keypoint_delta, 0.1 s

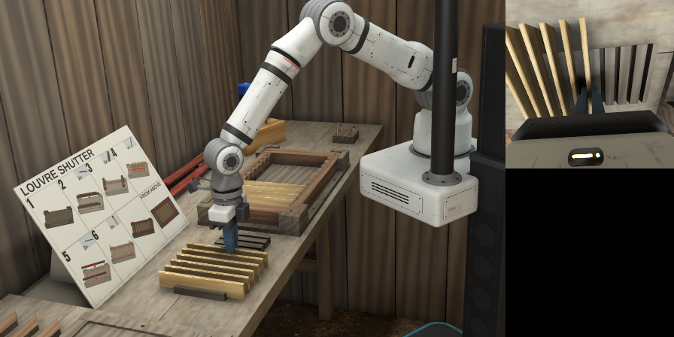R -100 728 1378, 0 100 0, 37 0 93, 7. Base. Camera 769, -3 36 93, 100 7 0

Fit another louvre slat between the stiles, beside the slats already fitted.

R500493500502500506497500494 B500500500
